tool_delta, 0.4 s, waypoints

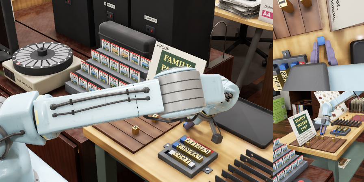R 161 758 1020, -37 85 38, 72 0 70, 17. Base. Camera 769, 0 53 85, 100 1 0

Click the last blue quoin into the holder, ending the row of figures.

R499500500500500500483 B500500500
